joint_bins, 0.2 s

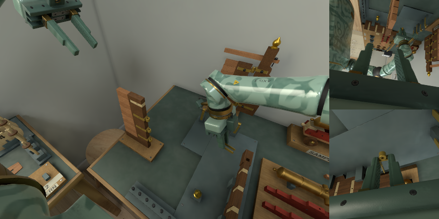R joints 112 -7 -119 70 -106 107 -40, 501 -14 66, -9 -37 -93, 97 -23 0, 16. L joints 95 82 -47 97 -93 137 71, 386 371 358, -5 -70 -71, 100 -7 0, 40. Torso joints 238. Base. Camera 181 39 485, 62 34 -71, 48 -88 0

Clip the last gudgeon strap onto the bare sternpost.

130 127 136 122 137 141 156 0 128 128 128 128 128 128 128 92 128 128 128 128
